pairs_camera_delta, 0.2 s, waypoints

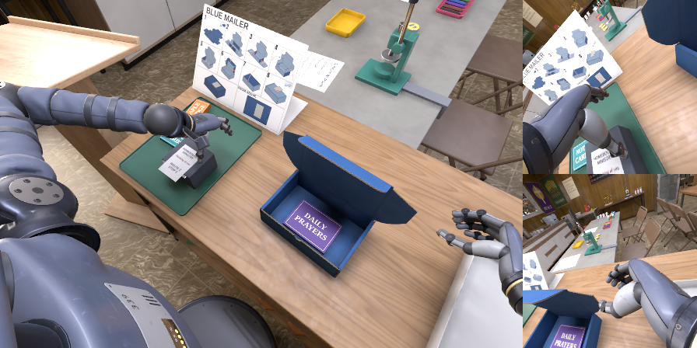R 373 100 566, -51 -21 83, 75 -58 32, 37, tips 15 21 125, 21 73 125, 4 73 125, -12 73 121, -27 75 110. L -134 -83 841, 6 52 85, -61 69 -38, 96, tips 15 16 121, 21 -108 123, 4 -109 124, -13 -109 120, -28 -108 100. Base. Camera 794, -4 -53 -85

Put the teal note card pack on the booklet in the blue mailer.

R: position x=+0 y=+0 z=+1 grip=+1 thumb thumb_x=+0 thumb_y=+0 thumb_z=+0 index index_x=+0 index_y=-1 index_z=+0 middle middle_x=+0 middle_y=-1 middle_z=+0 ring ring_x=+0 ring_y=+0 ring_z=+0 little little_x=+0 little_y=+0 little_z=+0 | L: position x=-42 y=-27 z=+20 rotation rx=+0.3 ry=+2.2 rz=+3.4 index index_x=+0 index_y=+1 index_z=+0 middle middle_x=+0 middle_y=+0 middle_z=+0 ring ring_x=+0 ring_y=+0 ring_z=+0 little little_x=+0 little_y=+0 little_z=+0 | base forward=+0 left=+0 turn_left=+0.0
